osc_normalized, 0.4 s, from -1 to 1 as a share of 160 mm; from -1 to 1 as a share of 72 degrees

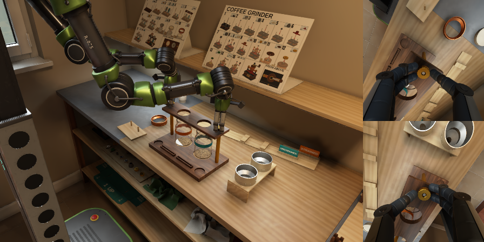R 511 -459 1023, -1 0 -100, -86 -50 1, 24, tips 0 -21 145, 12 19 147, -12 20 146. L 509 -169 1024, -1 0 -100, 87 49 -1, 23, tips 0 21 145, 12 -19 147, -12 -19 146. Base. Camera -247 -1043 1623, 58 62 -52, 73 -68 0

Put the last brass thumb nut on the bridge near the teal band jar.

[-0.004, 0.006, 0.000, 0.004, -0.001, 0.527, 0.60, 0.000, -0.006, 0.000, 0.000, 0.016, 0.001, 0.000, 0.000, 0.000, -0.001, 0.007, 0.002, -0.004, -0.003, 0.633, 0.64, 0.000, 0.000, 0.000, 0.000, 0.000, 0.000, 0.000, 0.000, 0.000, 0.000, 0.000, 0.000]
